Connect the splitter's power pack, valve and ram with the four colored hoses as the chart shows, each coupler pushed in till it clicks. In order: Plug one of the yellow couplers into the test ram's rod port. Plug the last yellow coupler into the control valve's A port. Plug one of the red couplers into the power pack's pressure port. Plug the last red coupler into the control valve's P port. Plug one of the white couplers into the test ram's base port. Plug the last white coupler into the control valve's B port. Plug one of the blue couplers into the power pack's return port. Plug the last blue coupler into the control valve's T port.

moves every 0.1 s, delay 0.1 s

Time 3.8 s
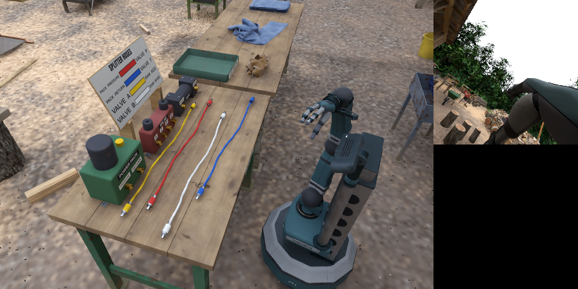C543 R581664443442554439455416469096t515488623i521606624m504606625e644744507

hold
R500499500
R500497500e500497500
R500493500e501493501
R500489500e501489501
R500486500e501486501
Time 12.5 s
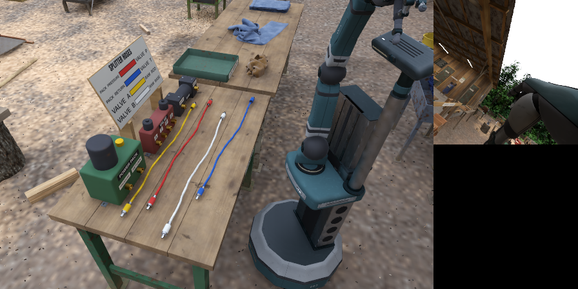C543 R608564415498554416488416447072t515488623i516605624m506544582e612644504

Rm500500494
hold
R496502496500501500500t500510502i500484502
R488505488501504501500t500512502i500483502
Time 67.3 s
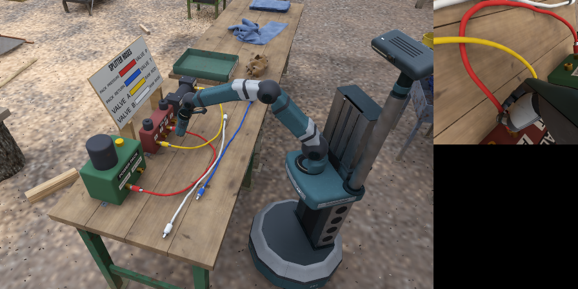C543 R455748541477570568469561427001t514536623i516559625m506545562e554666503

R501500498
hold
R501500499t503521492i503478491m500500502
Rt502503498i501496497m500499504
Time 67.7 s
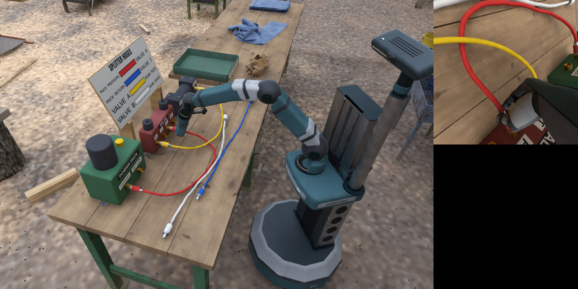C543 R455748541477570568469561427001t514536623i516559625m506545562e554666503

R501500499t501490501i497509500m500499510
Rt500487501i490512500m500500508
Rt501487501i494512500m500500506
Rt500493500i498505500
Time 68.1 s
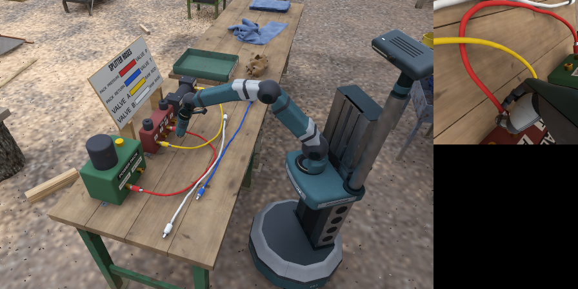C543 R455748541477570568469561427013t515527624i516567625m506544571e554666503

Rt500499500i500501500m500500502
hold
Rm500500502
R501499500i500499500
R503494496500499500500
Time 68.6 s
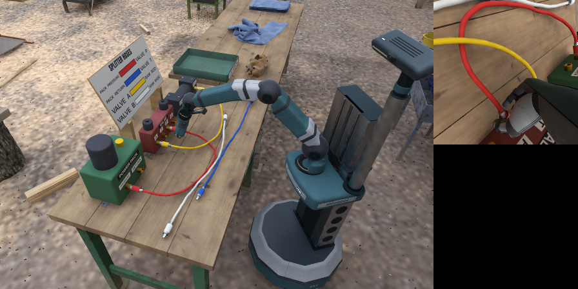C543 R455748541477570568469561427018t515524624i515570625m506544574e554666503

R505487493
R510480494499502502500
R516476499498507504500
R527475510496516507500
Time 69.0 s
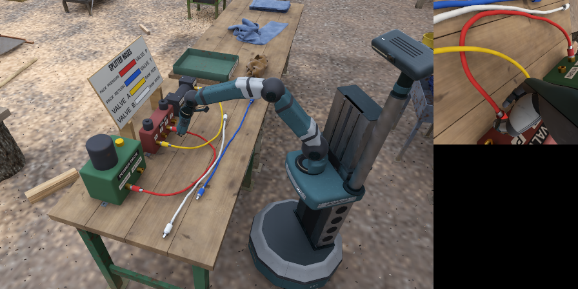C543 R458742539477569568467560427017t515524624i515570625m506544574e557663502

R538477522494524511500
R547483532493529513500
R552490536493530513500
R554497538493530513500
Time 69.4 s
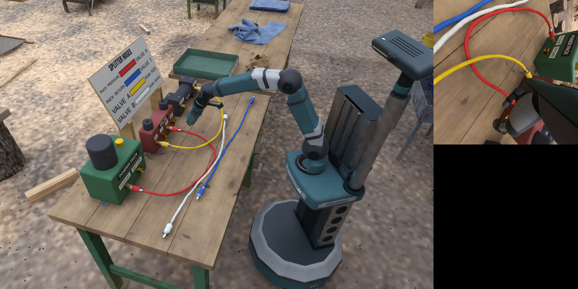C543 R478733550491573568431545443017t515524624i515570625m506544574e576651501

R555501539493530514500
R554507538493530515500
R551513536494530515500
R546521534494529516500
